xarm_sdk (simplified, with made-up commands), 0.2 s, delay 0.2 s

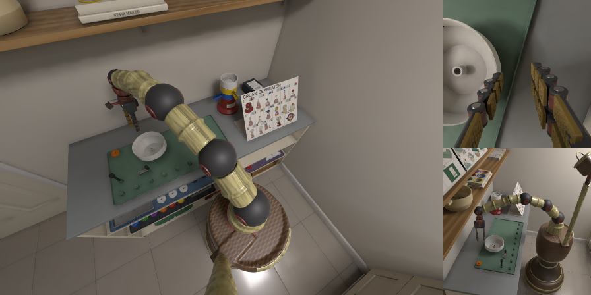R 797 157 138, -3 23 -97, 100 9 -1, 40. Base. Camera 33 147 816, 40 -35 -85, -66 -75 1
arm.set_servo_cartesian([797.2, 156.7, 137.7, -179.6, -13.6, 94.8])
arm.set_gripper_position(256)
base.move(0.0, 0.0, 0.0)

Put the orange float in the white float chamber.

arm.set_servo_cartesian([808.2, 249.8, 115.9, -179.8, -16.1, 76.5])
